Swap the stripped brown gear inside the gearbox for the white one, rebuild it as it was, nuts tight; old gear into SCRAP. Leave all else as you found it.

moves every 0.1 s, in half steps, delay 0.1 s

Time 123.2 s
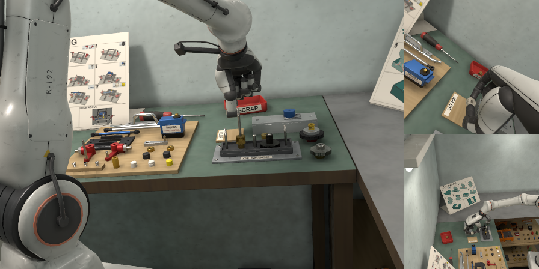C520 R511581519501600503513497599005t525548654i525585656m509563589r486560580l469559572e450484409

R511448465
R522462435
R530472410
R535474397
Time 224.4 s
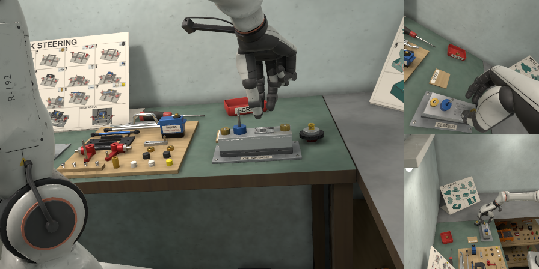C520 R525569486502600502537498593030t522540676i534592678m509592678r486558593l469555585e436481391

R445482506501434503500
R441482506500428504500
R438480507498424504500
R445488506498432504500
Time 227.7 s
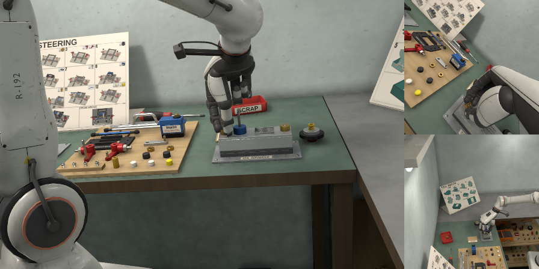C520 R504579489499600502484498599008t517550676i534578677m509582678r486558585l470557577e440481394

R501502498501532498500i498491497r500501497l500501497
R501502498501514498500
Rt510524492r500502498
hold
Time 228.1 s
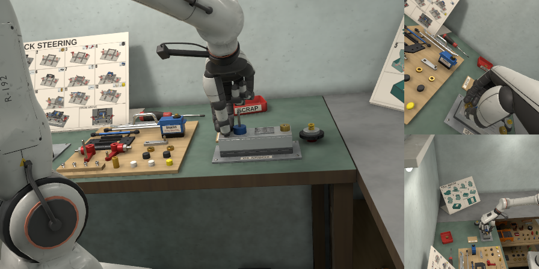C520 R504579489500600502509498600008t517550676i534577677m508582678r486559580l469559573e434481390

Rt510522493i497492497m500486494l500501499
Rt504510498i499496499m500494498l500501500
Rt500499500i501500500m499500500r500499501l500500501
Ri500501500m499501500
R501500498t500499500i500502500m500502500
Rt501498500i499503500m500502500
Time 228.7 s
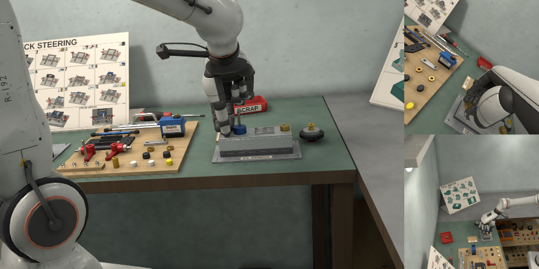C520 R504579489500600502509498600011t516548676i535579678m508584679r486559581l469559573e434481389

Rt501496500i500504500m500503500
Rt503489500i501514500m501509499r500499503l501497504
R500498500t505482500i501520499m501513499r500498508l500499505
R501484498t504479500i499521500m501515500l501498507
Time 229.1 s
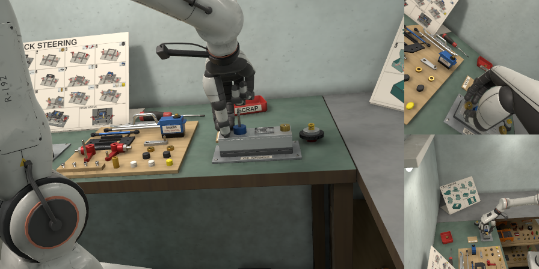C520 R504579489500600502509498600028t518541676i535589678m508591678r486558583l469557576e434481389

R503464499t502487500i499514500m500513500l501500504
R515458501t500496501i499506501r500500503
R531468505m500503500r500500503l500500502
R559484508t500502500r500500503l500500502
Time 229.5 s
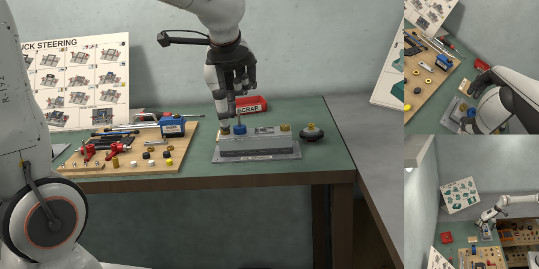C520 R506572489501600503509497600060t521525677i534607678m509607678r486557590l469557581e433481389

R585498510500502500500r500500503l500500502
R604508512l501499502
R612510514500502500500
R612508514501504498500
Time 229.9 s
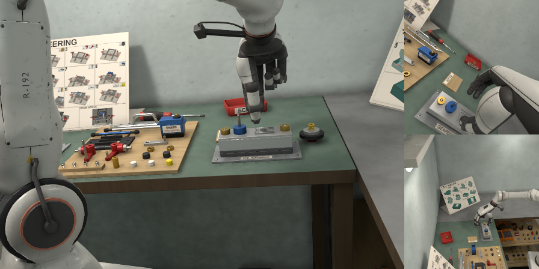C520 R525572492500600502510498599059t521527676i534607678m509607678r486557593l470556584e445482397

R612506514501504498500
R604508512
R591510511
R566516507502502496500
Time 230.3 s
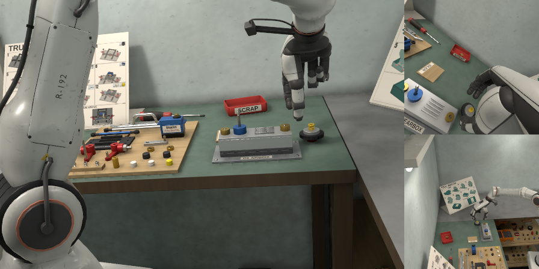C520 R549575495499600502511498599059t521527676i534607678m509607678r486557593l470556584e463488407

R538528504
R514532503
R502528501
R498516499
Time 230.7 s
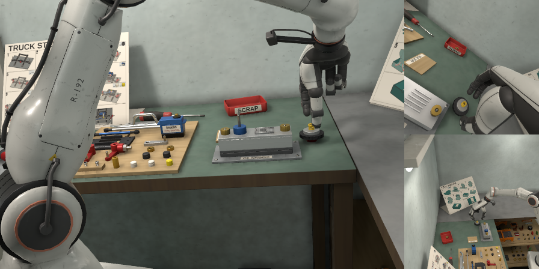C520 R557580496499600502512498599059t521527676i534607678m509607678r486557593l470556584e472492411

hold
hold
hold
R491510509
R485522517
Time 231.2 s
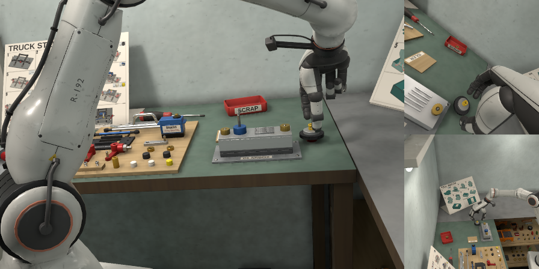C520 R557582496500600503512497599059t521527676i534607678m509607678r486557593l470556584e472492411

R486526513
R495524502
R497526496
R499524497
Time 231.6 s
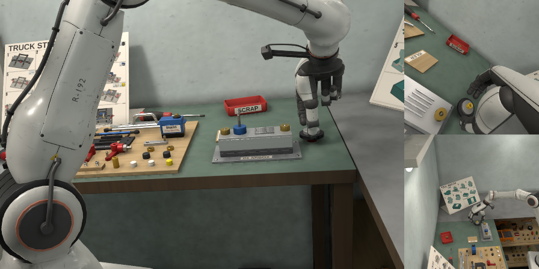C520 R555588499500600502512498599059t521527676i534607678m509607678r486557593l470556584e472493412

R498512499
hold
hold
hold
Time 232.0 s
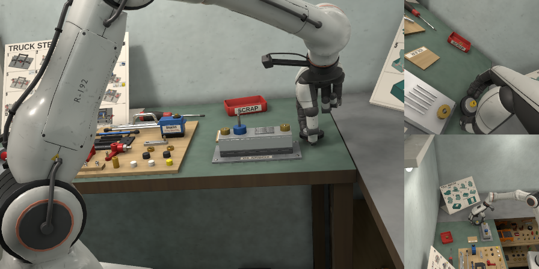C520 R555591499500600503512497599059t521527676i534607678m509607678r486557593l470556584e473493413

hold
Rt500504500i500494500m500495500
hold
Rt500504500i500494500m500495500
Rt500504500i500494500m500495500
Rt500499500i500494500m500499500
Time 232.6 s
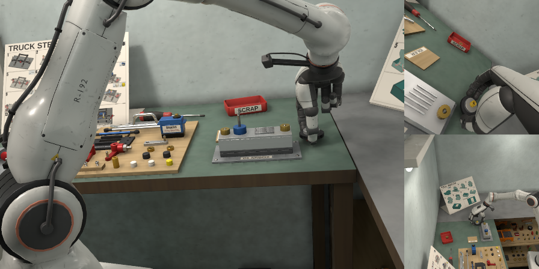C520 R555591499500600503512497599050t522530677i534601678m509602678r486557593l470556584e473493413

Rt499500500i500499500m500499500
Rt500507499i499498499m500497499r500500499l500500499
Rt501514498i499496499m500494498r500500496l500500496
Rt502517497i499493498m500492497l501500496
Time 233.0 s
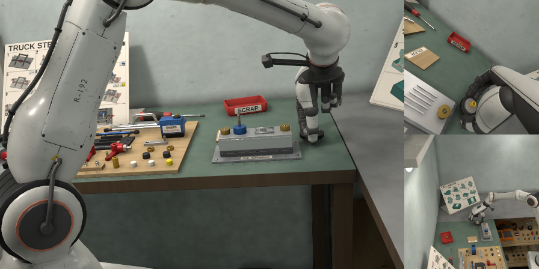C520 R555591499500600503512497599048t521529677i534598678m509601678r486557593l470556584e473493413

Rt501515497r500500496l501501496
Rt501515497i499492498m500491498r500500496l501501497
Rm500492498r499500496l501501497
Rr499501496l500501497
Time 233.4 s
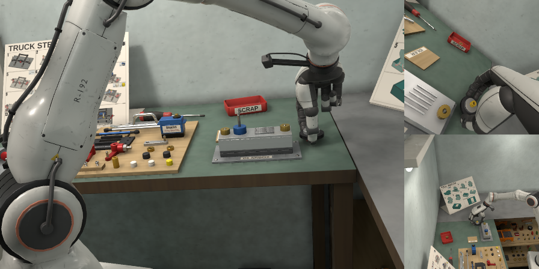C520 R555591499500600503512497599046t522531676i534597678m509600678r486557588l470557579e473493413

Rr500501496l500501497
hold
R498492499r500501497l500501497
R498480499
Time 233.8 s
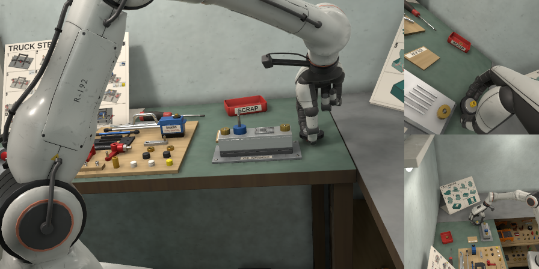C520 R555591499500600503512497599046t522531676i534597678m509600678r486558583l470558575e473493413

R498462499r499502498
R498446499
R488440496
R471442492r500502499
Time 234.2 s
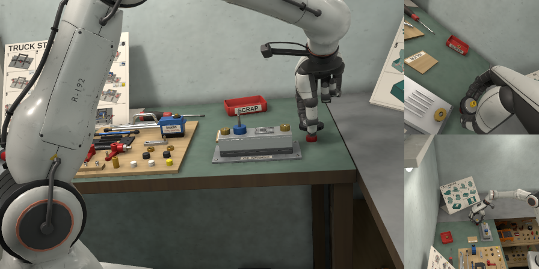C520 R555584499501600503512497599046t522531676i534597678m509600678r486559580l469559573e471492412

R446450486
R422458481
R406460477
R397458477
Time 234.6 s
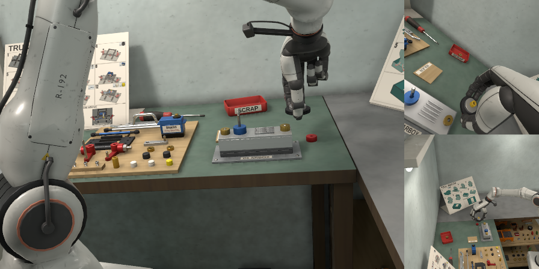C520 R545574496501600503512497599046t522531676i534597678m509600678r486561580l469559573e460487406

R400460476499500502500
R404462478
R414468479
R432478483
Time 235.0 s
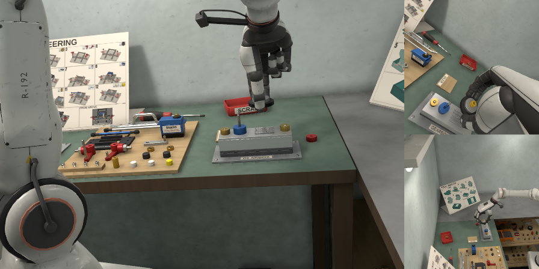C520 R523565491501600503513497599046t522531676i534597678m509600678r486561580l469559573e442481395

R454494490
R476510494
R492516498
R498510499
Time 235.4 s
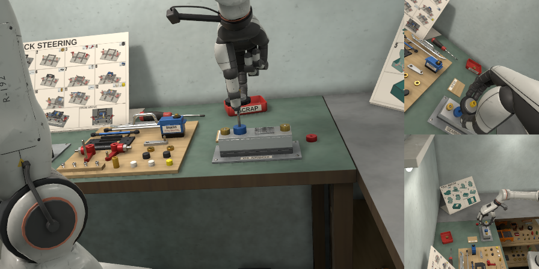C520 R512563488501600503513497599046t522531676i534597678m509600678r486561580l469559573e434481389

hold
hold
R500502500
R502508501
